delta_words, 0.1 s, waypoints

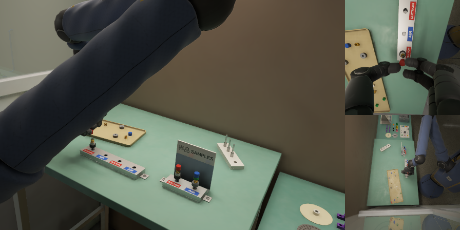R -244 417 830, 0 100 1, -50 0 -86, 6, tips 0 -15 158, 15 14 160, -15 12 159. Base. Camera 501, 3 37 93, 100 -9 0

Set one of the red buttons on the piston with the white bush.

R right 3 down 2 near 2 cw 1 close 6t500502499i500497498m500500500 B500500501
